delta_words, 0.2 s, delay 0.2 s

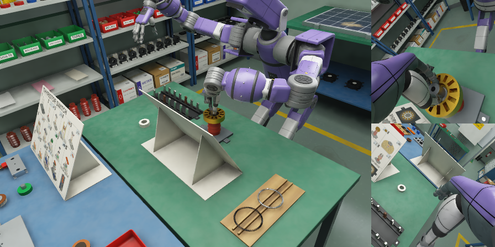R -219 457 1393, 0 100 0, -58 0 -81, 96, tips 15 -12 123, 21 106 124, 4 106 125, -13 107 122. L 72 663 1021, -2 100 -1, 9 -1 -100, 19, tips 16 -30 125, 24 -65 125, 6 -63 125, -10 -43 56. Base. Camera 794, -4 58 81, 100 7 0

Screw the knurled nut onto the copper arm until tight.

R right 0 L right 1 away 2 cw 55 close 15t500482494i499509497m500508497r500500501 B500500500
